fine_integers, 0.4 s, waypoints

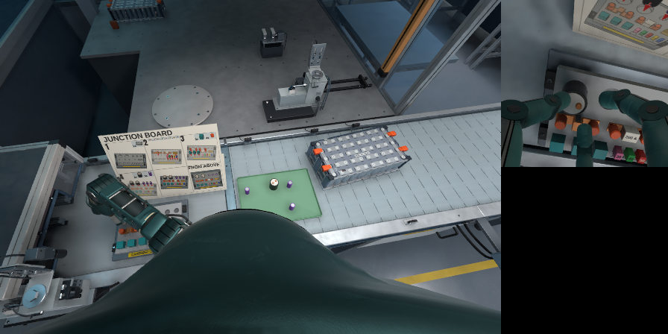R 376 446 92, 0 0 -100, -20 -98 1, 38, tips 0 -27 153, 24 14 153, -24 14 153. Base. Camera 96 -4 855, 50 -4 -87, -8 -100 0
37555,44628,9226,31205,-3139,-48,3805,0,-2654,15281,2371,1369,15316,-2430,1403,15252,0,0,0

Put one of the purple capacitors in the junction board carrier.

40509,37908,9690,30936,-4659,-152,2335,0,-1972,15079,1540,835,14994,-1722,983,15051,0,-4,-1
